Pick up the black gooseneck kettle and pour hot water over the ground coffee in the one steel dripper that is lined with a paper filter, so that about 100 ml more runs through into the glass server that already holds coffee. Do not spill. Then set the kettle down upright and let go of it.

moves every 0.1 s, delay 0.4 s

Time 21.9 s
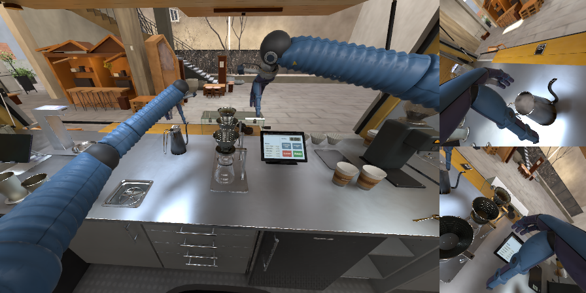C533 R537550405500600500505500600116t515473639i523611642m506611642r489611637e644520322 L436589473502600508578503438117t515527638i523390642m506389642r489389638e392579354

L537506503510513491500
L532511504510512489500
L527516505509511487500
L524519506508511486500
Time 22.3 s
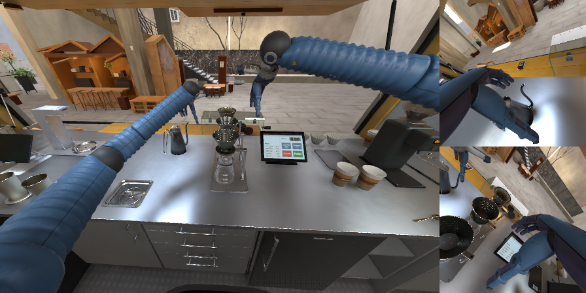C533 R537550405500600500505500600116t515473639i523611642m506611642r489611637e643520323 L458587475510597522563511423117t515527639i523390642m506389642r489389638e394584354

L519520508508510485500
L516523508508509485500
L513525508507509484500e500528489
L512526509507509484500
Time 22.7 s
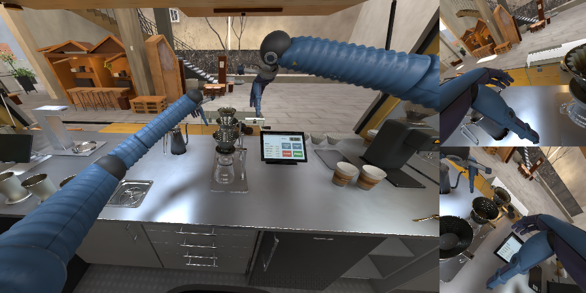C532 R537550405500600500505500600116t515473639i523611642m506611642r489611637e644520323 L473593478529590531551513415117t515527639i523390642m506389642r489389638e395595351

L510527510507508484500
L510528509506508483500
L509528510505508483500
L510528510506508483500
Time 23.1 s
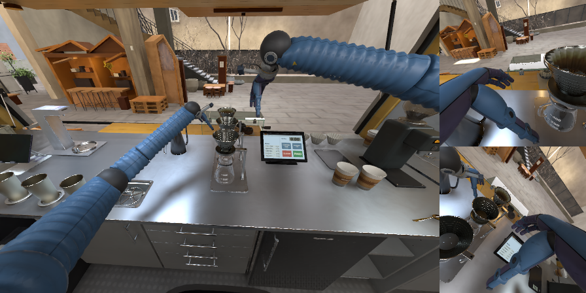C533 R537550405500600500505500600116t515473639i523611642m506611642r489611637e644520323 L481602482553578534541512410117t515527639i523390642m506389642r489389638e394607346

L511528510506508484500
L511528509506508484500
L509525509505507485500
L507522507504506487500e515502504
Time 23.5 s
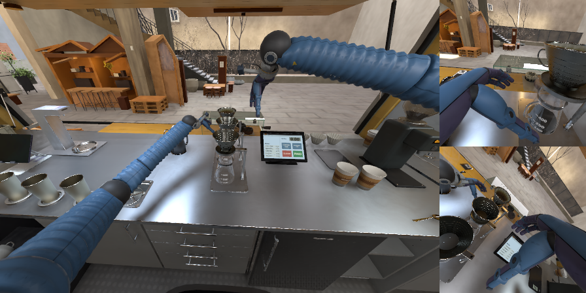C533 R537550405500600500505500600116t515473639i523611642m506611642r489611637e644520323 L487614486573560532532511406117t515527639i523390642m506389642r489389638e398617342

L505514505503504491500e516502504
L502507503503502494500e515504502
L502502500e512503502
Le508501502
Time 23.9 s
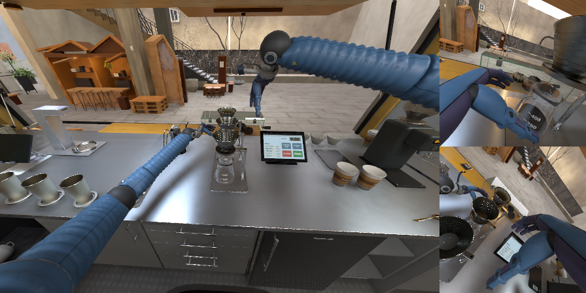C533 R537550405500600500505500600116t515473639i523611642m506611642r489611637e644520323 L493625490588540526523512403117t515527639i523390642m506389642r489389638e402620342

hold
hold
hold
hold
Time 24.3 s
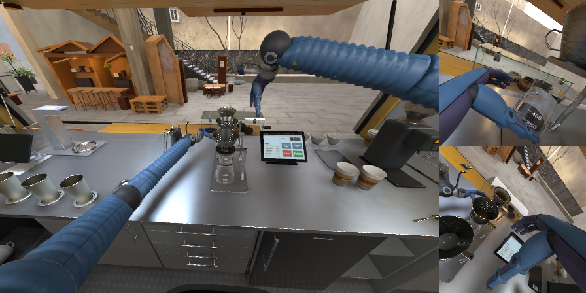C533 R537550405500600500505500600116t515473639i523611642m506611642r489611637e644520322 L494628492591533525521514403117t515527639i523390642m506389642r489389638e405621342

hold
L499497497
hold
hold
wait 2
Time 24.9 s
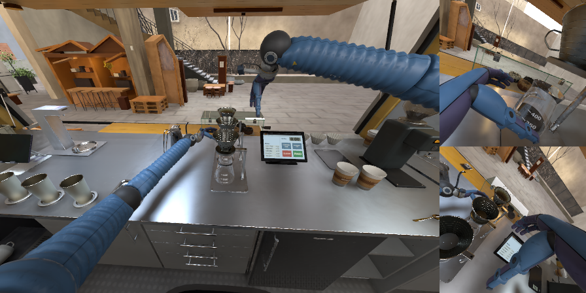C533 R537550405500600500505500600116t515473639i523611642m506611642r489611637e644520323 L494628492591533525521513403117t515527639i523390642m506389642r489389638e405621342

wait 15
L502498499
L506499500
L512501501
L516502502
L520503503
L524502503
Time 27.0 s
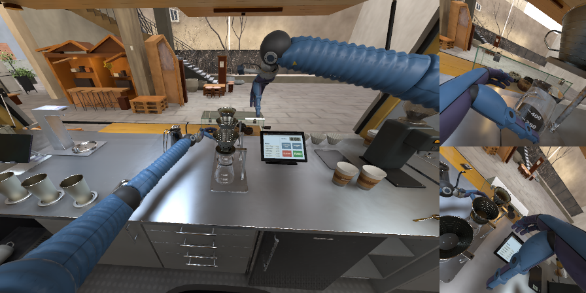C533 R537550405500600500505500600116t515473639i523611642m506611642r489611637e644520323 L495628492591533525521513403117t515527639i523390642m506389642r489389638e406621342

L522502503
L519501503
L512500502
L508498500
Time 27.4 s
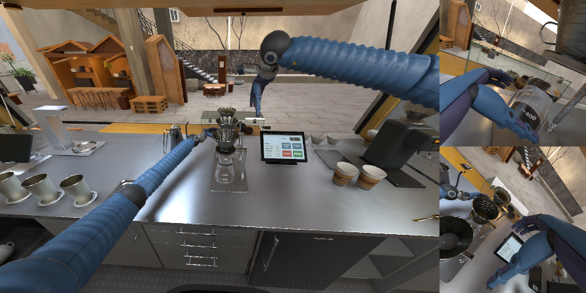C533 R537550405500600500505500600116t515473639i523611642m506611642r489611637e644520323 L503630494591532524521513403117t515527639i523390642m506389642r489389638e414621345

L502498499
hold
L499497498
hold
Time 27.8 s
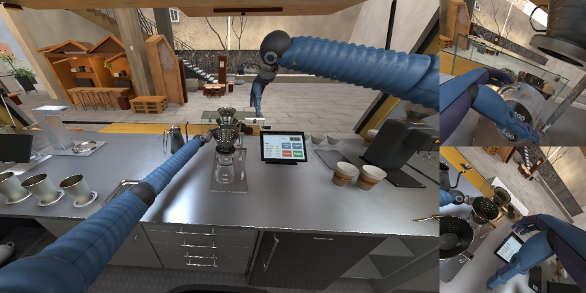C533 R537550405500600500505500600116t515473639i523611642m506611642r489611637e643520322 L510632496591533524521513403117t515527639i523390642m506389642r489389638e419620346

hold
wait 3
L498497498
hold
hold
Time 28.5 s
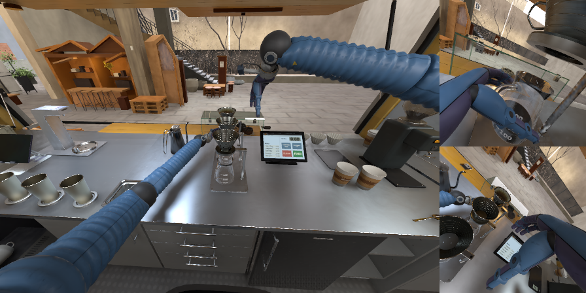C533 R537550405500600500505500600116t515473639i523611642m506611642r489611637e643520322 L510632496591533525521513403117t515527639i523390642m506389642r489389638e420620346

hold
Lt500492502i500503500m500502500r500501499
Lt500488502i500506500m500506500r500505500
Lt500487502i500509500m500509500r500508500
Lt500492503i500510500m500510500r500510500
Lt500495502i500510500m500510500r500510500
Lt500498501i500506500m500510500r500510500
Li500506500m500505500r500505500
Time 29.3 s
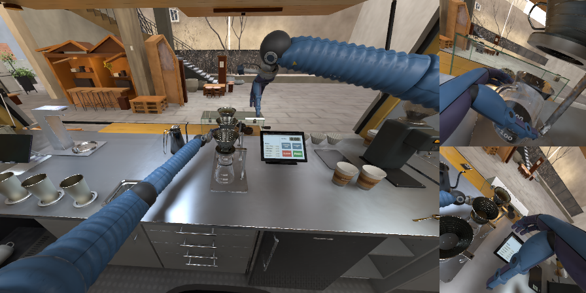C533 R537550405500600500505500600116t515473639i523611642m506611642r489611637e643520323 L510632496591533525521513403109t515517641i523394642m506394642r489392638e420620346

Lt500506498i500505500m500505500r500505500
Lt500501500i500503500m500501500r500505500
L499497497t500494501i500504500m500501500
Lt500487503i500506501m500502500
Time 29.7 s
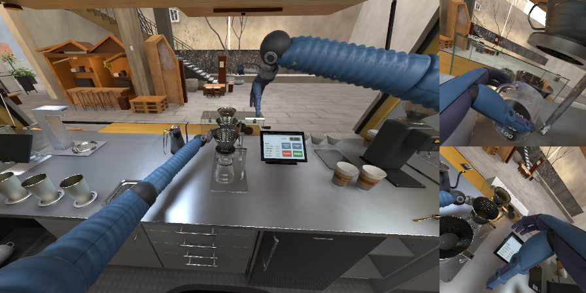C533 R537550405500600500505500600116t515473639i523611642m506611642r489611637e643520323 L510632496591533525521513403091t515512643i523405642m506407642r489405638e420620346

Lt500488501i500506500m500502500
Lt500486501i499511500m500507500r500503500
Lt500487501i499512499r500502500
hold
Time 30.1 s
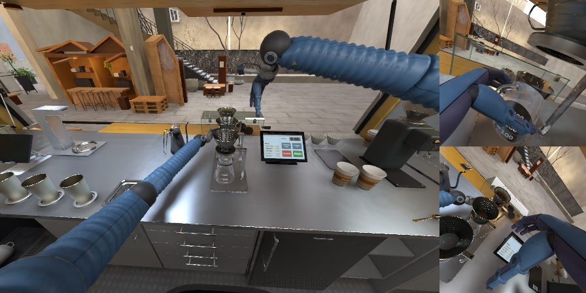C533 R537550405500600500505500600116t515473639i523611642m506611642r489611637e643520322 L510631496591533525521513403090t515513643i523409642m506408642r490411638e419620346

Lt500486503
hold
hold
hold
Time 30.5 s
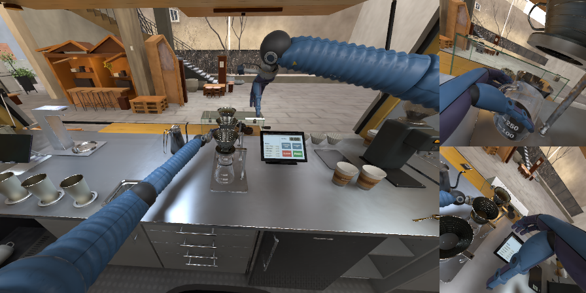C533 R537550405500600500505500600116t515473639i523611642m506611642r489611637e643520323 L510631496591533525521514403089t515512640i523408642m506408642r489410638e419620346

L499497497
L498497496
L497497493t501485503m500508499
L496498490
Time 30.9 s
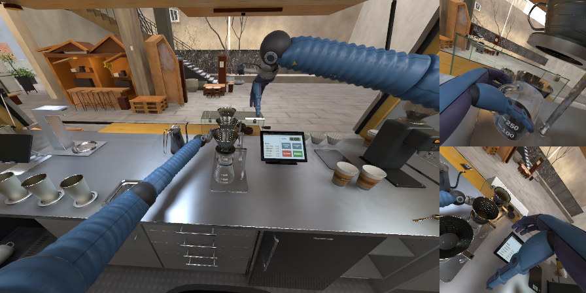C533 R537550405500600500505500600116t515473639i523611642m506611642r489611637e643520323 L510631496591533525521514403089t515512640i523408642m506408643r489410638e419620346

L495498489
L495497488e491502497
L496497488
L496498490
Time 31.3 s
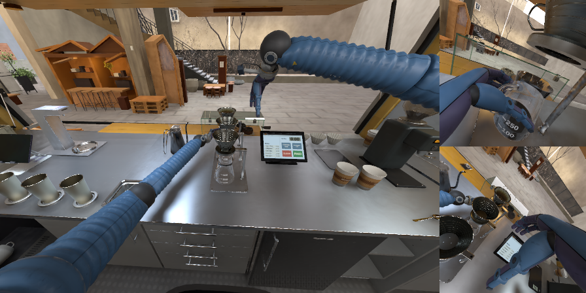C533 R537550405500600500505500600116t515473639i523611642m506611642r489611637e643520322 L509631494591533525521514403089t515511640i523408642m506407643r489410638e417621345

L498498492
L498497494
hold
hold
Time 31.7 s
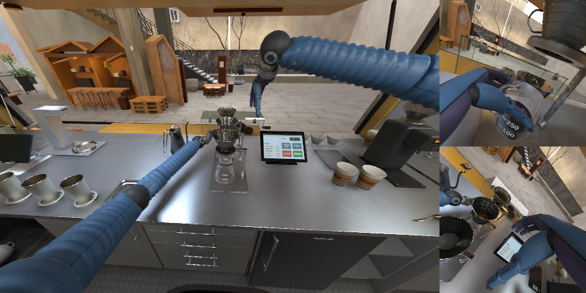C533 R537550405500600500505500600116t515473639i523611642m506611642r489611637e643520322 L508632490591533525522514403089t515511640i523408642m506407643r489410638e412623343

Lt500485503m500509498
hold
Lt499492505i499510500m500507499
Lt500497504i500503500m500502500r500501500
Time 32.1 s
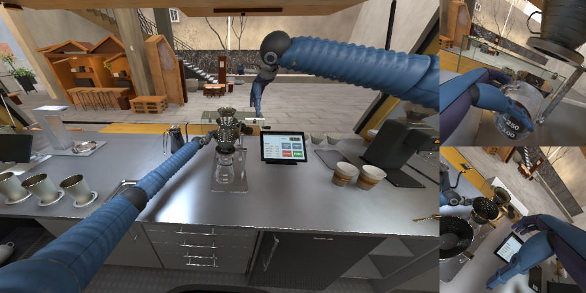C532 R537550405500600500505500600116t515473639i523611642m506611642r489611637e643520323 L508632489591533525521514403089t516511640i523408642m506407643r489410638e411624343

L499498498t500500499i500499500m500499500r500499500
Lt500500498
Lt500501498i500498500m500498500r500498500
Lt500501502i500499500m500498500r500498500
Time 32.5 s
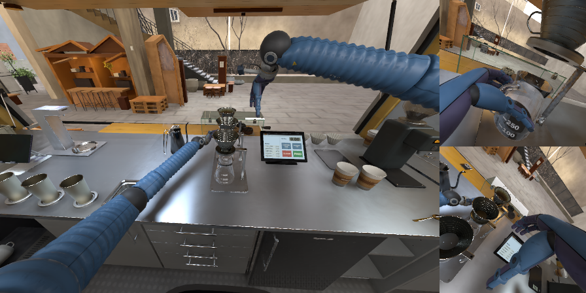C533 R537550405500600500505500600116t515473639i523611642m506611642r489611637e643520323 L507631489591533525521514403088t516511642i523409642m506408642r489411638e411623343

Lt500502502i500497500m500497500r500496500
Lt500506499i500494500m500494500r500491500
Lt500508498i500491500m500491500r500489500
Lt500509498i500490500m500490500r500488500
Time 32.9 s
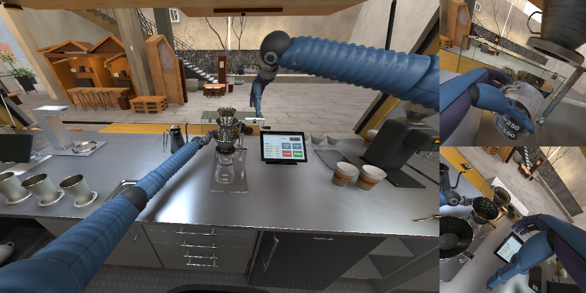C532 R537550405500600500505500600116t515473639i523611642m506611642r489611637e643520323 L507632489591533525521514403093t516513640i523406642m506406642r489409638e411623343

Lt500509498i500490500m500490500r500489500
Li500493500m500493500r500492500
hold
hold
